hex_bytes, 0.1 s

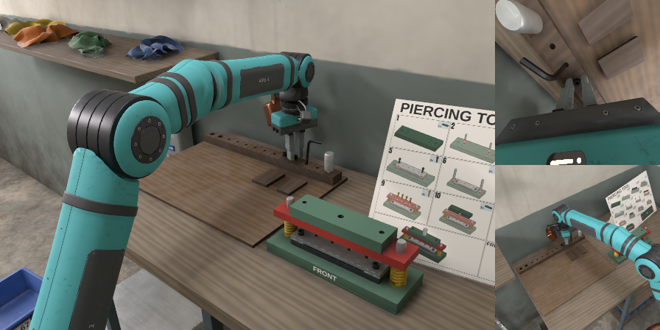R 92 520 1082, 0 100 0, -89 0 -46, 15. Base. Camera 572, -3 45 89, 100 6 0

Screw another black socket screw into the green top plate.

800800800800800800FFF800800800
